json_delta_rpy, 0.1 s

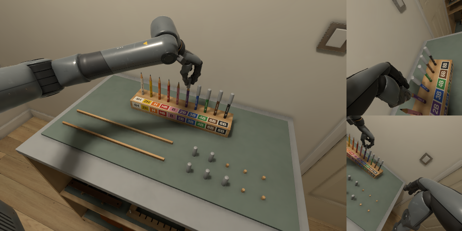R 565 -279 332, 0 1 -100, 92 38 0, 96, tips 17 -13 122, 29 106 123, 6 107 125, -18 107 121. L 703 203 187, 5 4 -100, -96 26 -4, 7, tips 17 -35 123, 24 -58 125, 6 -60 125, -13 -41 59. Base. Camera 209 -131 562, 56 46 -69, 66 -75 4

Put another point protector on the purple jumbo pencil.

{"left": {"position": {"x": 0.1, "y": 0.0, "z": -3.3}, "grip": 0.00}}
